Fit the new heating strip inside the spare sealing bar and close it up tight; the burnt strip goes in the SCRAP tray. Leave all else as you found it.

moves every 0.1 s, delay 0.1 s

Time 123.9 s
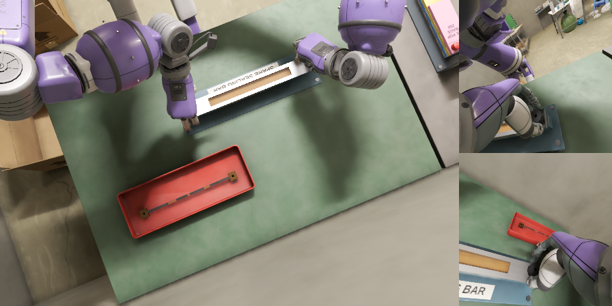C585 R475716295500600500528500404032t514522624i525569625m506569625r490542558e406639288 L549716327501600500579500439032t513477625i524430625m506430625r489458558e562652378

R500500500501441500500t501501500i499502500r500499505 L500500500499441500500t502500500r501502506
R500499500501442500500r500499505e451498504 L500499499500442500500r501501505
R500499500500450499500r500499505 L500499499500450501500r500500504
R500500499500456499500 L500500500499456501500
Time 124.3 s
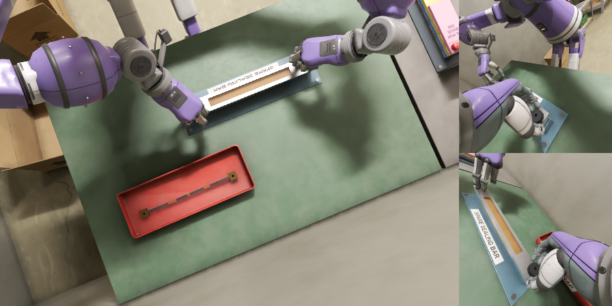C585 R475716296499600500584501446033t515522624i524571625m506570625r490541563e390638288 L549716326501600501600499505033t514478625i524429625m506429625r490460564e564653392

R500501499501461500500e496482507 L500500500499461500500
R501499499501466500500e503484505 L500499500499466500500
R502498498500471499500e499501500 L500500500499471501500
R501500499500473499500e491527493 L500500500499473501500
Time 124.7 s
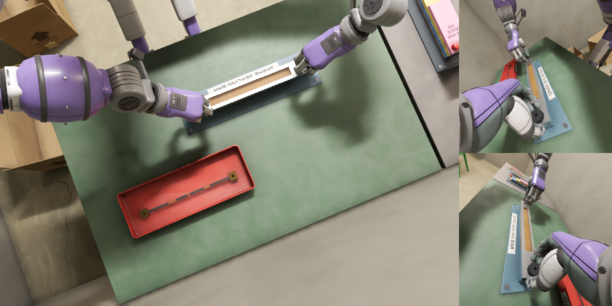C585 R475716296499600500600501500033t515523624i524571625m506571625r490540566e385633290 L549716326500600500581500559033t514477625i524429625m506429625r490460566e565656410

R500501499500473500500 L500500500500474500500
R499500500500469500500 L500499499500470500500
R500500501500462500500 L500501500501462500500
R500500501500457500500 L500501501500458500500
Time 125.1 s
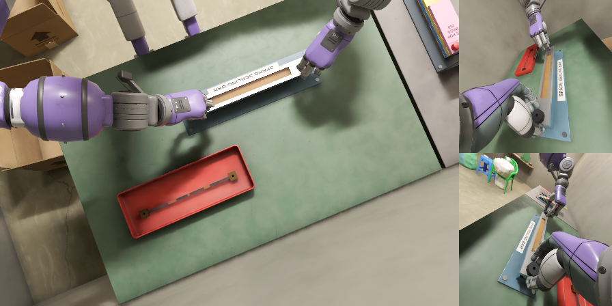C585 R475716295499600500590501543033t515523624i524571625m506571625r490540566e384648287 L549716326500600500547499588033t514477625i524429625m506429625r490460566e563659419

R500500501500454500500 L500500501500455500500
R500500500501454500500e533517495 L501500500500454500500
R500500500500454500500 L501500499500454500500
R500500500500452500500e544507499 L501500499499452500500
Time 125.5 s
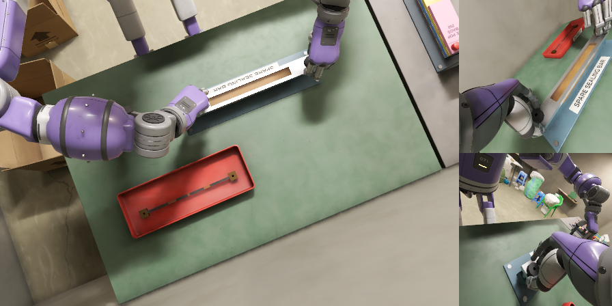C585 R475716296500600500546500589033t515523624i524571625m506571625r490540566e396657284 L549716327500600501486499599033t514477625i524429625m506429625r490460566e562661423

R500501500500451500500 L501499499499450500500
R500501500499448500500e547501505 L501499500499447500500
R499501500499444500500t500502500i500498500m500499500 L501500499500444500500t501497500i500503500m500502500e508484446
R499500499499441500500t500505500i500493500m500493500 L501500499500441500500t501494500i500505500m500507500
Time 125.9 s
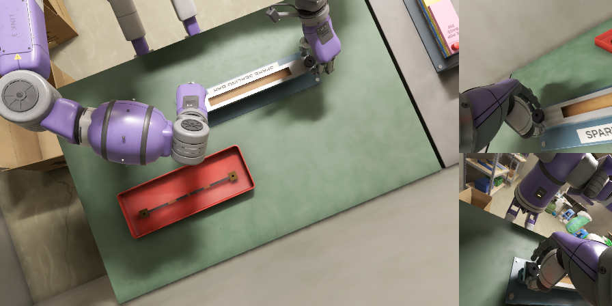C585 R475716296501600501475499597033t515523624i524571625m506570625r490540566e415658286 L549716326499600500423499564032t514477625i524430625m506430625r490460566e565657410

R499501499499443501500i500490500m500491500e540496511 L501500500500442499500i500505500m500504500e500484435
R500501499499461501500t500505500i500495500m500496500 L500500500501461499500t500498500i500506500m500504500
R500500499498483501500t500499500i500498500m500496500 L500499500501483499500t500501500i500506500m500504500
Rt500505499i499498499m500499500 Lt501494499i500502500m500502500
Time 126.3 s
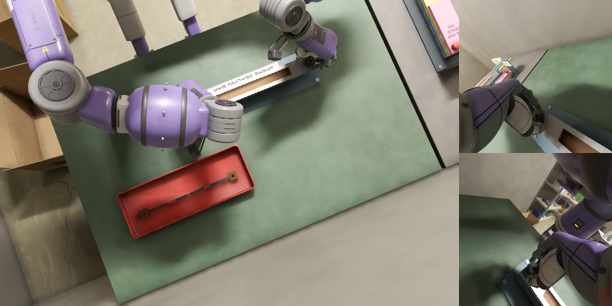C585 R475716296500600501427499569023t515527625i524565626m506564625r490540566e425657289 L549716326500600499401500514024t514475625i524436626m506436625r490460566e564652392

Rt501511497i499494498m500496498r500500497 Lt502489498i499502499m500503499r500499498
R500500499500503500500 L500501500501502500500t502484496i499504498m500504498r500500497
R500500499500521500500r500500497 L501501500501521501500t502484496i499505498
R500500500499543500500t501510498i499494499m500495499r500500497e473501492 L501501499500543501500i499506498m500505498r500500497
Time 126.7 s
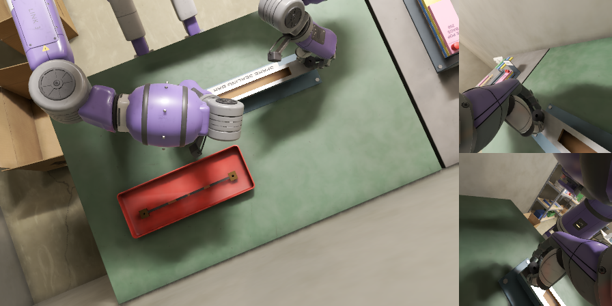C585 R475716296500600500435500576021t514529624i524565625m507564625r490541563e424658289 L549716326500600500403500524020t514472624i524437625m506437624r490460563e565653395

R500499500499555500500i499493498m499494498 L501500499500555500500t502485496m500504498r500500497
R500500500500559500500t503512497i499492498m499493498r500500497e453500490 L500500500500559500500
R501500500501557499500t503514496r500501497 L500500500500557500500t501485496r500500497
R501499500500552499500t503515496i499492498e451495496 L500500500499553501500
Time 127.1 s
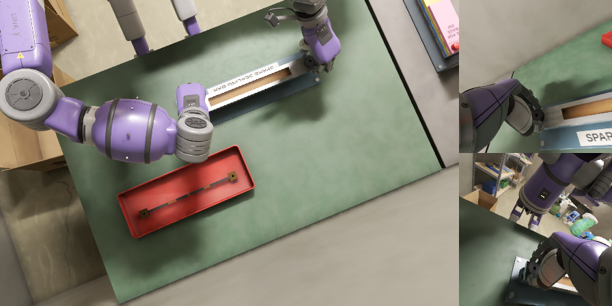C585 R475716296500600499508501600020t515528624i524564625m506562625r490541560e407658285 L549716326500600502448499585020t515472624i523436625m506437624r490460560e563659417

R500500500500549499500r500501497 L500501500499549501500
R500500500500547499500 L500500500499547501500r500499498
R500500500501546499500e463489503 L500500500499546500500
R501500499501545500500t502516496r500501499 L500501500499545500500
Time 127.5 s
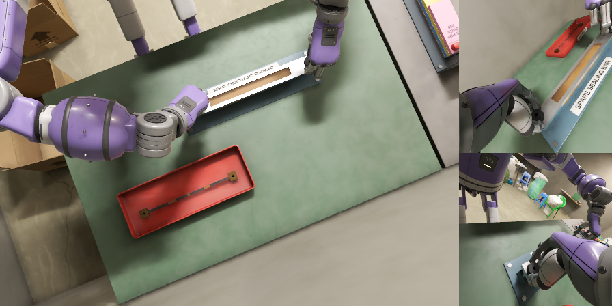C585 R475716295500600499569501573020t515528624i524563625m506562625r490542557e390654285 L549716326500600501513499599020t515471624i523436625m506437624r490459557e562661423

R501500499500546500500e477469507 L500500500500546500500t500487496r500499499e506494482
R501500499500543499500e486461509 L500500500500544500500
R501500500500537499500 L499500500499538500500
R501500500501530499500 L499500500499531500500e505493477
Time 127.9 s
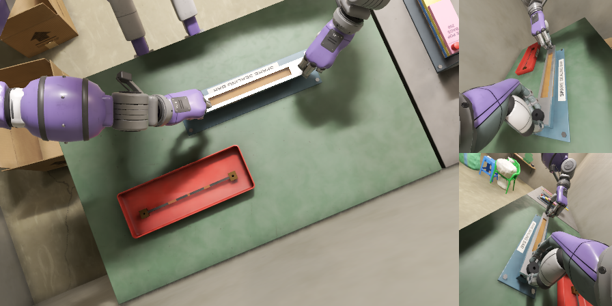C585 R475716295500600499598501521020t515528624i524563625m506562625r490543556e383640288 L549716326500600500567500574020t514471624i523435625m506437624r490458556e564658415

R501500500501528500500e505477506 L499500500500528500500
R500500500500529500500 L500500500501529500500
R500500500500532500500 L500500501500531500500e502493471
R501500500500535500500 L500500501500535500500
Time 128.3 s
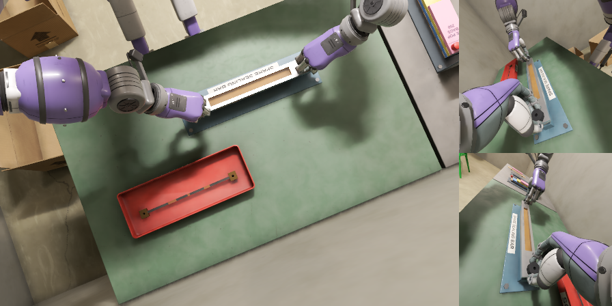C585 R475716295499600500598501480019t514529624i524563625m506563625r490543556e385634290 L549716326499600500591501541020t514471624i523436625m506437624r490458556e565656404

R501500499500538500500 L500500501500538500500
R501500499500546500500 L500500501500545499500
R501500499499555500500e538509493 L500500501500553499500e494495453
R501500499499559500500e554504497 L500500501500558499500
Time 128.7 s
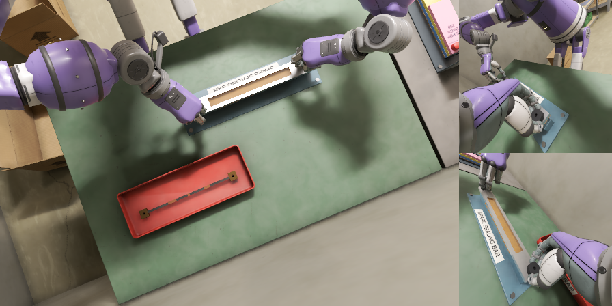C585 R475716295500600501575501434019t514528624i524563625m506562625r490543556e388639288 L549716326500600499599500489020t513471624i523436625m506436624r490458556e565655393

R501500499499560500500 L500500501501559500500
R501500499499559500500e556505503 L501500501501558500500e490495464
R501500499499560501500t503513496i498494498m500496498 L501500501500559500500t502489497i500505498m500504498r500499499
R501500499500560501500t502505499i499498500m500498500e547513507 L501500501500559499500t501496499i500502499m500501499r500499500e493492480
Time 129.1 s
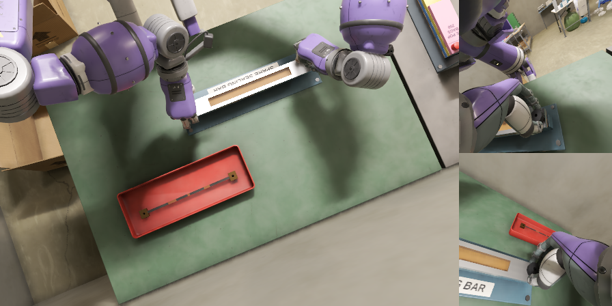C585 R475716295501600500490500400020t513527625i524562625m506562625r490543556e414641288 L549716326499600500549500413020t513472624i523436625m506437624r490458556e560652373

R501500500500555501500t501500500i500501500m500501500 L501500501500553499500t501500500i500499500m500499500r500501500
R501500500500517501500t501500500i501502500m500502500 L501500500500515499500t500501500i500498501m500498501r500501501
R501500500500474501500t502499500i501503500m500502500e485493497 L500500500500473500500i500497501m500497501e503502504
R500500500500448501500t501498500i500503500m500502500 L500500500500447500500t499501500i500497500m500497500
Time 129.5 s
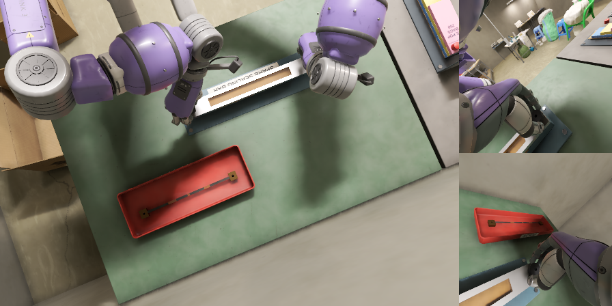C585 R475716295501600500465500406024t513525625i524564625m506564625r490543556e420643289 L549716327500600500526500403025t513474624i524435625m506435625r490458557e559651371

R500500501500442501500t501496500i500506500m500505500r500500501e456489493 L499500500500441500500t500503500i500496500m500496500
R500500501500441500500t501496500i500506500m500506500r500499505 L500501500500439500500
R500499501500441500500i500504500e443494497 L500500499500441500500t501502500i500497500r500501503e510504537
R499500501501441500500t501500500m501502500r500499505 L500500500499441501500t502501500m500498500r500501505
